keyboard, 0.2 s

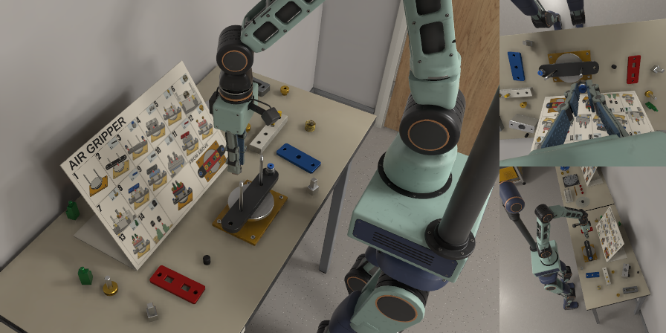R -17 832 822, 0 100 1, -34 1 -94, 17. Base. Camera 1054, 1 72 69, 100 -1 0

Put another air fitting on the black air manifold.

> a3 f2 s15 q13 x8
